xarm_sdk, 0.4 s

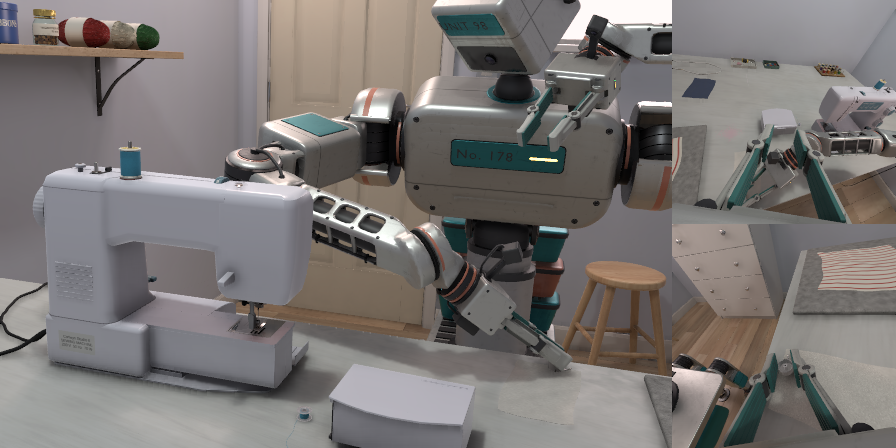R 502 108 28, -26 78 -57, 95 32 0, 22. L 506 54 360, 78 -36 -52, -40 -92 5, 34. Camera 1520 37 452, -94 -26 -24, -28 96 4
right.set_servo_cartesian([502.1, 108.3, 28.0, -179.8, -54.9, 108.4])
right.set_gripper_position(130)
left.set_servo_cartesian([506.3, 53.7, 359.5, 174.4, -58.8, -18.7])
left.set_gripper_position(201)

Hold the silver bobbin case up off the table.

right.set_servo_cartesian([509.8, 100.0, 63.1, -176.7, -54.9, 104.3])
right.set_gripper_position(3)
left.set_servo_cartesian([506.5, 53.5, 359.8, 174.4, -58.8, -18.7])
